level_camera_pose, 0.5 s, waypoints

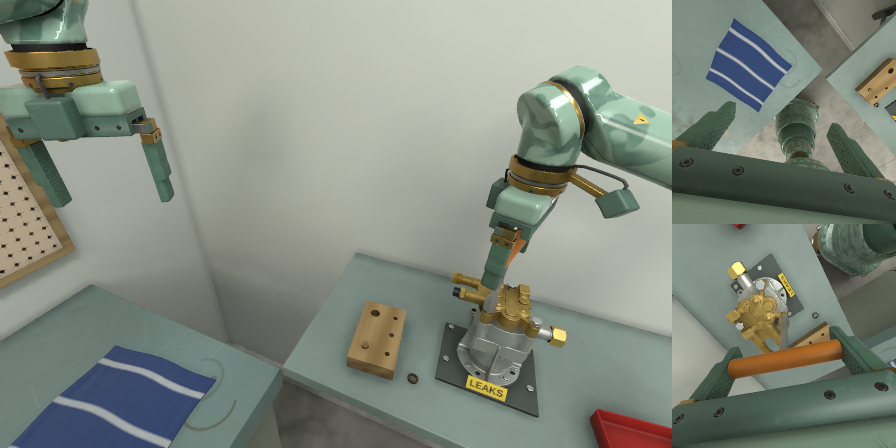R 248 290 356, 0 100 0, -70 0 -72, 104. L -269 172 340, 0 100 0, 99 0 11, 110. Base. Camera 1411, 0 54 84, 100 0 0
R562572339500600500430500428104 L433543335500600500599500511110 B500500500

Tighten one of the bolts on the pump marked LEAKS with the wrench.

R562571339500600501424500435093
